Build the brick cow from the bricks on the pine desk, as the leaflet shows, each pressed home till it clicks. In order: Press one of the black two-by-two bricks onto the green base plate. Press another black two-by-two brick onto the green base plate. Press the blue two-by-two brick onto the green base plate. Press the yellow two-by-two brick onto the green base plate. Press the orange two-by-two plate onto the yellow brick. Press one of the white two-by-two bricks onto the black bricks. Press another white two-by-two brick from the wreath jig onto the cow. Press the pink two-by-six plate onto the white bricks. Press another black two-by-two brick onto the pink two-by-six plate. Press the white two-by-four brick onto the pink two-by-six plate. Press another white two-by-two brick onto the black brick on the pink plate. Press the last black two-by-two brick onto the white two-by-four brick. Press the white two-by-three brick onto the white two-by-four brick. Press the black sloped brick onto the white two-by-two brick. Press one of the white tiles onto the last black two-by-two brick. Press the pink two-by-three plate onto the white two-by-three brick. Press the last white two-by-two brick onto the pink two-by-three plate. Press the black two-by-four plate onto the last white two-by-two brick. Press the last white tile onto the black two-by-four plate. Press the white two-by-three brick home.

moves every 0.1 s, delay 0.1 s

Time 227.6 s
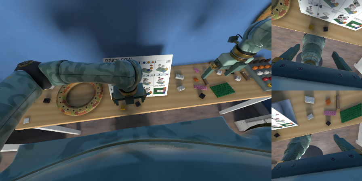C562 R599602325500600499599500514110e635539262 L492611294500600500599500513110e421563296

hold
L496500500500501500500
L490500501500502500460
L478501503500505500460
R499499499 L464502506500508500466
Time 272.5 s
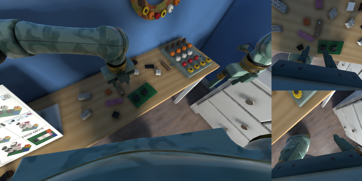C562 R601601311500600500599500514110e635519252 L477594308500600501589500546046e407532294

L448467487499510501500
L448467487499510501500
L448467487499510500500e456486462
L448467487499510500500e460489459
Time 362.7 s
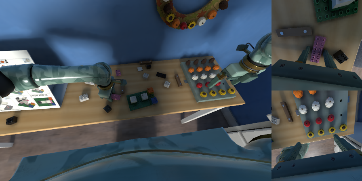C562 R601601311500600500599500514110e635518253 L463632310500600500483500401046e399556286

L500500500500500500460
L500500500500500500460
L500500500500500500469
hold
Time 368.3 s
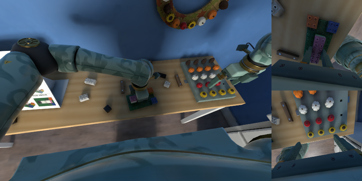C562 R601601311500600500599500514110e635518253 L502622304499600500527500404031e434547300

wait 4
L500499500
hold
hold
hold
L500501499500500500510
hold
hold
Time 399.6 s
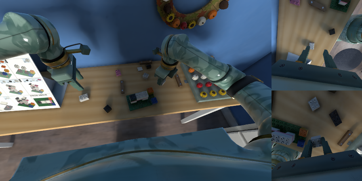C562 R528610320501600500574499568031e593574297 L439590306500600500527500404046e377537270

R446486472500524501500e462483529
R448488473499522501500e459484525
R452491475499519501500e458486520
R460494478500515501500e463490513
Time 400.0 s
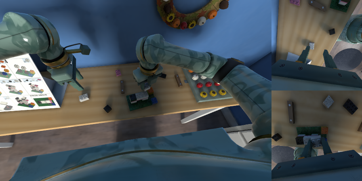C562 R506605309501600500591499541031e576567308 L439590306500600500527500404046e377537270

R468498482500511501500e469495508
R476502487500508501500e476500503
R482505491500505501500e483504500
R490508495500503500500e491508497
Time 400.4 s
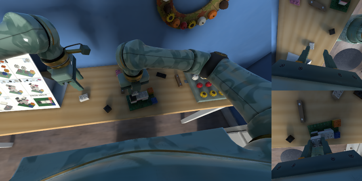C562 R495605303501600500596499529031e566566310 L439590306500600500527500404046e377537270

R497510498
R500508500
R500506500
hold
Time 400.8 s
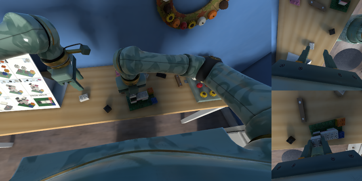C562 R494609302501600500596499527031e565569308 L439590306500600500527500404046e377537270

hold
hold
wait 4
R502502497500500501500
R504505496500499502500
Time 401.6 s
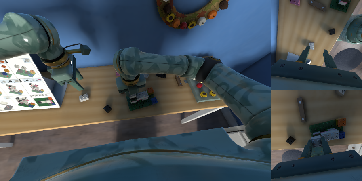C562 R494610302500600500596500528031e565570308 L439590306500600500527500404046e377537270

R503506497
R501504499
R500503499
R500502499
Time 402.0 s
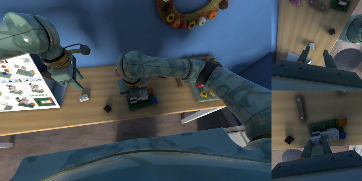C562 R495612301499600500596501528031e567572306 L439590306500600500527500404046e377537270

R500501500
R500501500
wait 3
R500505500
R500508500500500499500
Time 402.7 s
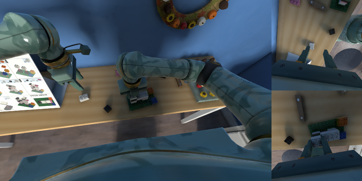C562 R495612301499600500596501528031e567573306 L439590306500600500527500404046e377537270

R500510500
R500510500
R500511500
R500510500
R500507500
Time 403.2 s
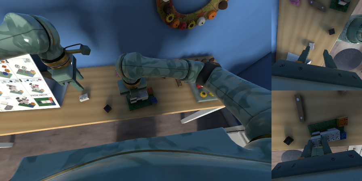C562 R495613302500600500596500528031e566573307 L439590306500600501527501404046e377538270

R500503500
R500502500
hold
hold
hold
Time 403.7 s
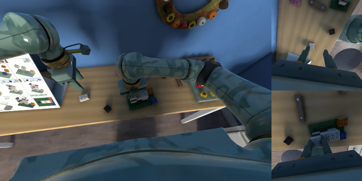C562 R495613301500600500596500528031e566572307 L439590306500600500527500404046e377537270

R500502499500500500511 L504504497500499500500
R500501499 L509510494499496500500
R500495500e499499501 L517519488499490500500
R501488500500500500505e499493504 L523528483500483500500
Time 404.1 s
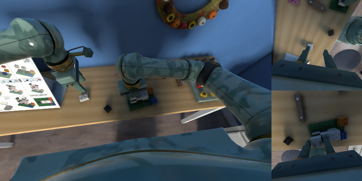C562 R495612301500600499596500528042e566572306 L443595303500600500534500406046e379539272

R506485501e505488506 L529535479500477500500
R514485504e513487505 L532538477500474500500
R529488508e528490500 L529536479500477499500
R542492512e541494494 L523531484500482499500
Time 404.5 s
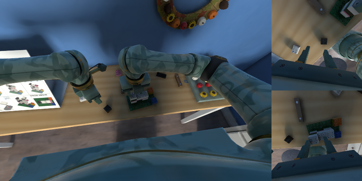C562 R499607303500600500596500528047e569568308 L455608295499600500561500421046e385545277

R551495515e551497488 L516524489500487500500
R557498516e554498481 L510519493500492500500
R559499517e554498475 L505514496
R559499517e551497471 L501509498
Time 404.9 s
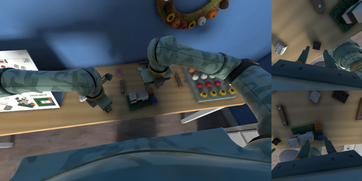C562 R525605310499600499596501528047e595567300 L461619291500600499573500432046e391554280

R559500517e548495468 L499505500
R559502517e543494467
R557504517e537495467
R553506515 L500499499
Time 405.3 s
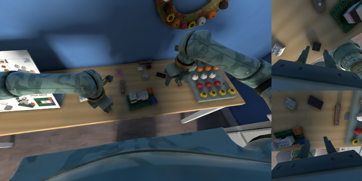C562 R550606318500600499596501528047e614564286 L460621291500600500573500432046e391555280

R544509513
R533512509501500500500
R519513506 L500500500500499500500
R509511503
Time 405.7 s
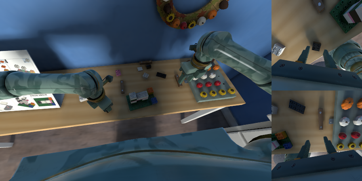C562 R565610322499600500596501528047e621563278 L460621291500600500573500432046e390555280

hold
hold
R500500499
hold
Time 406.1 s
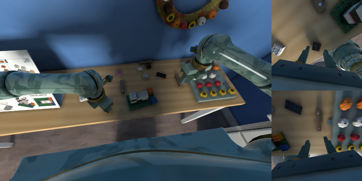C562 R566612323500600500596500528047e621564276 L461621291500600500574500433046e391555280

hold
L499505499
L497511499500501500500
L497516499
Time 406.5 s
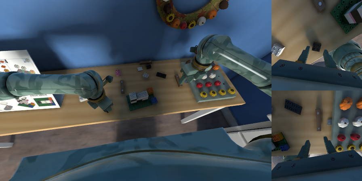C562 R566613323500600500596500528047e621564276 L460622291500600500574500433046e390556279

L498518499
L499516499
L500511499
L500505500
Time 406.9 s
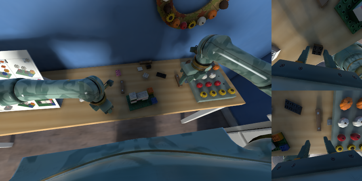C562 R566613323500600500596500528047e621564276 L459630291500600499573500432046e391561277

hold
hold
hold
L500499499501500500460
L500499499501500500460
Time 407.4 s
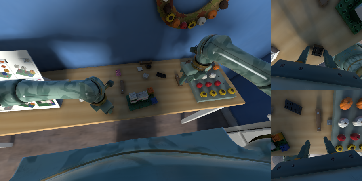C562 R566613323500600500596500528047e621564276 L459630291500600500573500432035e390561277

L500500500500500500465
hold
L500500500
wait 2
L500494499
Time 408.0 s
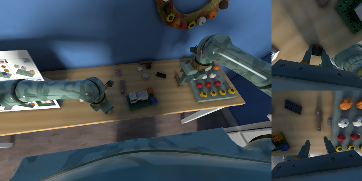C562 R566613323500600500596500528047e621564276 L459630291500600500573500432030e390561277

L500486499
L502474501500503500500
L506464501500506500500
L513460503500509500500e510478516
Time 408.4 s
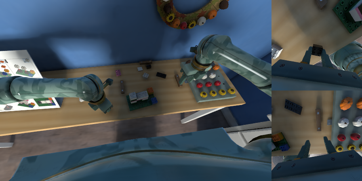C562 R566613323500600500596500528047e621564276 L460622291500600500571500430030e390555280

L521461506500511500500
L530464509499513501500
L538468511499514501500
L545472513500516500500
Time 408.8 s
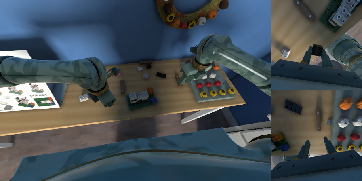C562 R566612323500600500596500528047e621564276 L471606294499600500558500419030e402544290

L549477514501517499500
L548483514500515499500e546494518
L544489513500512499500e543500513
L536497511501509499500e535504508
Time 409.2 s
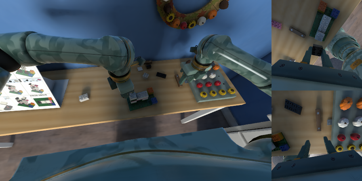C562 R566612323500600500596500528047e621564276 L491597300499600499538499407030e422540299

L528505508501507499500e527508504
L518511505501505500500e518512501
L509515503501503500500
L503514501
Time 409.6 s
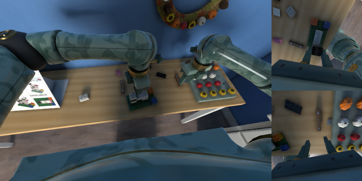C562 R566613323500600500596500528047e621564276 L502599304499600500528500404030e431545300

L500512500500501499500
L500508500
L500505500
hold
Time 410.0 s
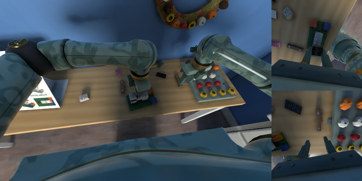C562 R566613323500600500596500528047e621564276 L502604304500600500527500404030e431548299

hold
hold
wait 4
L501504500500499500500
L501509500
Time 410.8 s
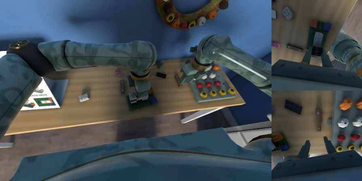C562 R566613323500600500596500528047e621564276 L502605304500600500527500404030e431548299

L501510500
L500509500
L499508500
L498507499
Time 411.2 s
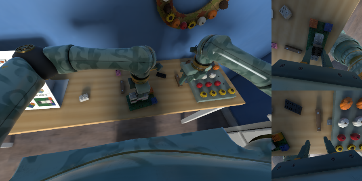C562 R566613323500600500596500528047e621564276 L502609304500600500528500404030e431552298

L499506499
L500504500
L500503500
L500502499
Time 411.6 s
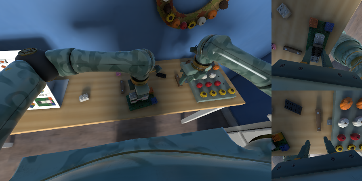C562 R566613323500600500596500528047e621564276 L502612304500600500528500404030e431553298

hold
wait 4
L500505499
L500508499
L500510499
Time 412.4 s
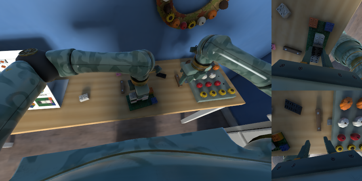C562 R566613323500600500596500528047e621564276 L502612304500600500528500404030e431554298

L500510499
L500511500
R500500501 L500510499
L500507499
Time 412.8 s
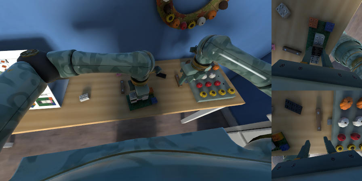C562 R566613323500600500596500528047e621564277 L502613305500600500528500404030e431554298

L500503499
L500502499
hold
hold
hold
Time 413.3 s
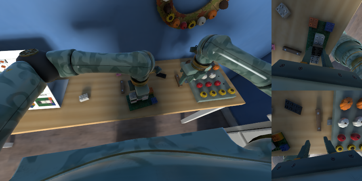C562 R566613323500600500596500528047e621564276 L502612304500600500528500404030e431554298

L500502499500500500511
hold
hold
hold
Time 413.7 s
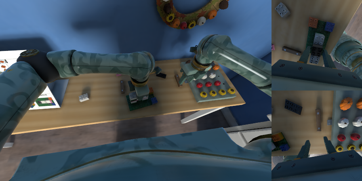C562 R566613323500600500596500528047e621564276 L502613304500600500528500404041e431554298

L499498500
L499493500
L499486500500500500505
L494479500e494487502
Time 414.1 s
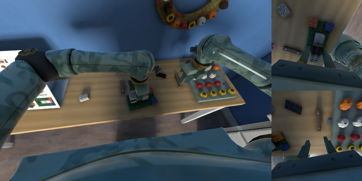C562 R566613323500600500596500528047e621564276 L502610304500600500528500404041e430552298

L485475500500499500500e486485501
L469480501
L455488502499499500500
L445496503499498500500
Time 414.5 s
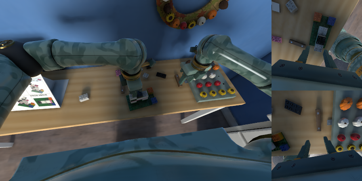C562 R566613323500600500596500528047e621564276 L489602305500600500529500404046e418546297

L439501503500498501500
L436505503500498501500e444506471
L436508503500497500500e446509465
L436509503500497500500e450507461
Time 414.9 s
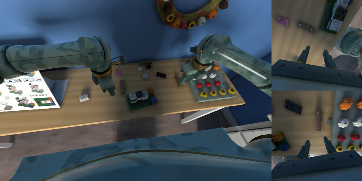C562 R566612323500600500596500528047e621564276 L463603306501600500533500406046e394548285

L436509503500498501500e456505459
L438512503499498501500
L441515503500498500500
L450519502500498500500
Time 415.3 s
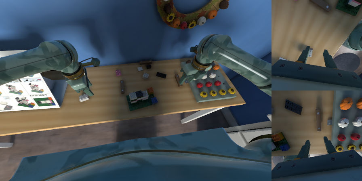C562 R566612323500600500596500528047e621564276 L436608307501600500536500407046e377550266

L462521502500498501500
L476521502
L488520501
L495515500
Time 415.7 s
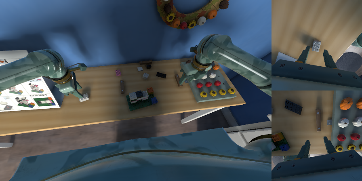C562 R566612323500600500596500528047e621564276 L424618308500600499537500407046e373553259

L499510499
L501505499
hold
hold
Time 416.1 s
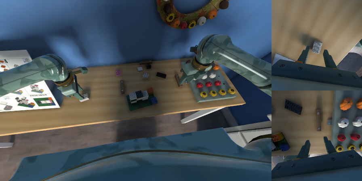C562 R566612323500600500596500528047e621564276 L424620308500600500537500407046e373554259

L500499500
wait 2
L496505498
L493511497
L492515497
L494517497
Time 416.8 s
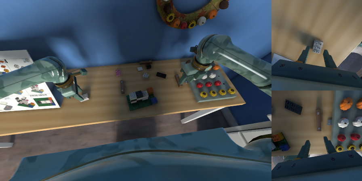C562 R566612323500600500596500528047e621564276 L422624307500600500537500407046e373556257

L497515498501501500500
L499512499
L500506500500500500500
hold
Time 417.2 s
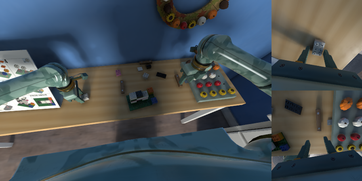C562 R566612323500600500596500528047e621564276 L421630306500600500536500407046e373558256

hold
hold
L500500499500500500460
L500500499500500500460
L500500500500500500460
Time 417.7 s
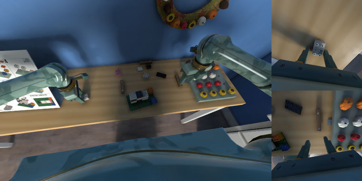C562 R566612323500600500596500528047e621564276 L421630306500600500537500407042e373558256

L500499500500500500490
L500499500500500500490
L500500499500500500490
hold
hold
L500499500
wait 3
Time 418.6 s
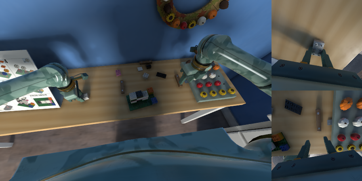C562 R566612323500600500596500528047e621564276 L421630306500600500537500407030e373558256

L500494500
L501486500
L503475499
L508466499500501500500
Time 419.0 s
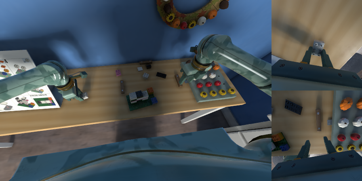C562 R566612323500600500596500528047e621564276 L422624306500600500537500407030e372556256

L517463499
L527464499
L537469499499501500500
L546473499500502500500
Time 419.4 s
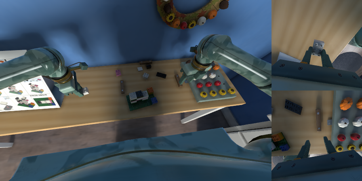C562 R566612323500600500596500528047e621564276 L433609306500600500535500407030e375550264

L553479499500502500500
L557483498499502500500
L559486498
L560488499500502499500
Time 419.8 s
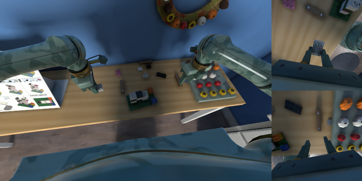C562 R566612323500600500596500528047e621564276 L457601306499600500533500406030e390546282

L560489499
L560488499501502499500
L560489499500502500500e554493526
L559491499500502500500
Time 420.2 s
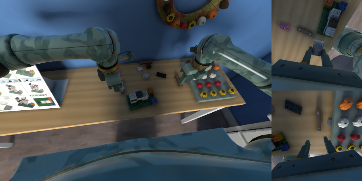C562 R566612323500600500596500528047e621564276 L483596306499600500530500405030e412542296

L555494499
L549498499501501499500
L539504500
L529509500500501498500
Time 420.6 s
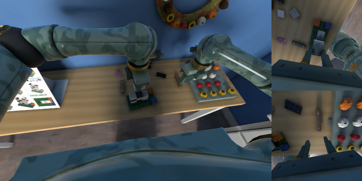C562 R566613323500600500596500528047e621564276 L504596306499600500529501404030e433540300

L519513500
L510515500e509516498
L504513500e504514498
L501511500e501510499
